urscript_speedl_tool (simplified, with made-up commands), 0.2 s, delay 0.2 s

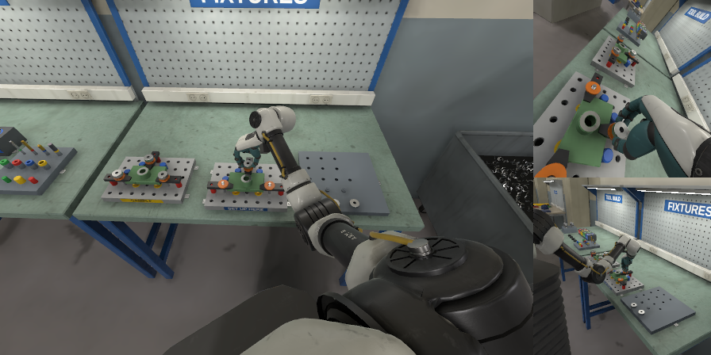R -66 585 552, 0 100 -1, -97 0 26, 24, tips 14 28 124, 24 66 125, 6 67 125, -10 40 63, -21 39 57. Base. Head -30 50. Camera 1535, 0 77 64, 100 0 0

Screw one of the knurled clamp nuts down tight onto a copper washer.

speedl(in_tool([0.000, 0.004, 0.005, 0.01, 0.00, 2.03]), a=5)
rq_move(232)
set_thumb([0.000, 0.000, 0.000])
set_index([0.000, 0.000, 0.000])
set_middle([0.000, 0.000, 0.000])
set_ring([0.000, 0.000, -0.014])
set_little([-0.002, -0.001, -0.008])
set_base([0.000, 0.000, 0.00])
set_head([0.00, 0.00])
